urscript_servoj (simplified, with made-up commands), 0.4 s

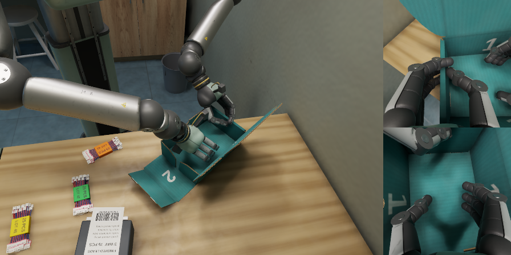R joints 63 16 -91 73 -42 -2 130, 554 102 827, 8 59 -81, 99 7 14, 58, tips 0 -39 145, 23 37 147, 0 37 147, -23 36 146. L joints 40 49 -96 113 44 -67 138, 545 216 862, 78 14 -60, 4 -98 -17, 5, tips 0 6 142, 23 2 138, 0 -17 148, -23 -13 146. Torso joints 804. Base. Camera 868 -277 1515, -44 45 -77, 63 77 9
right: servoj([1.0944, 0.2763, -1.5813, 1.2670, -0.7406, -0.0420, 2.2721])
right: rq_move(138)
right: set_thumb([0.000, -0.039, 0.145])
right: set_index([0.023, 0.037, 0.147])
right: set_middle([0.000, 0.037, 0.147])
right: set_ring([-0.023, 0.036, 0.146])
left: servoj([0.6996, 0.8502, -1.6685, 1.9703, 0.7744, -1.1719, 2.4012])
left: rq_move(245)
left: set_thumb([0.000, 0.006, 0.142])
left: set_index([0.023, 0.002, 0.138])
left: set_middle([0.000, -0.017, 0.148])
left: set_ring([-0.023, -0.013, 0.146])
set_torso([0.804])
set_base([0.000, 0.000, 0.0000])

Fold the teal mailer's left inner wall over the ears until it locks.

right: servoj([1.0859, 0.2668, -1.5852, 1.2350, -0.7583, -0.0156, 2.2782])
right: rq_move(174)
right: set_thumb([0.000, -0.029, 0.145])
right: set_index([0.023, 0.027, 0.147])
right: set_middle([0.000, 0.027, 0.147])
right: set_ring([-0.023, 0.026, 0.147])
left: servoj([0.6972, 0.8830, -1.6313, 2.0361, 0.7404, -1.2075, 2.3959])
left: rq_move(240)
left: set_thumb([0.000, 0.007, 0.142])
left: set_index([0.023, 0.001, 0.138])
left: set_middle([0.000, -0.018, 0.148])
left: set_ring([-0.023, -0.014, 0.146])
set_base([0.000, 0.000, -0.0001])
